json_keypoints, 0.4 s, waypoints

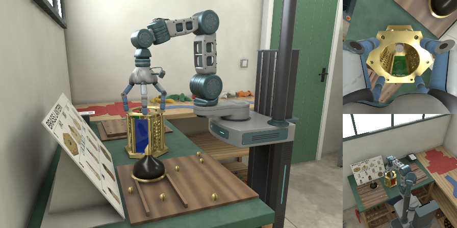R 517 68 191, 0 0 -100, 99 -17 0, 123, tips 0 -72 157, 71 0 157, 0 70 157, -71 0 157. Base. Camera 693 1013 394, -28 -93 -24, -96 30 -1
{"arm": {"points": [516.9, 68.5, 311.5, 446.6, 80.5, 191.3, 587.8, 56.3, 191.7], "thumb": [0.0, -71.9, 156.9], "index": [70.8, 0.0, 157.1], "middle": [0.0, 70.4, 157.3], "ring": [-71.5, 0.0, 157.0]}, "base": [0.0, 0.0, 0.000]}

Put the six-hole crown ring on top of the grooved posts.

{"arm": {"points": [518.4, 68.7, 301.5, 453.6, 78.7, 182.1, 580.8, 58.1, 180.9], "thumb": [0.0, -38.1, 153.9], "index": [20.9, 0.0, 149.0], "middle": [0.0, 22.5, 150.0], "ring": [-21.6, 0.0, 148.8]}, "base": [0.0, 0.0, -0.001]}
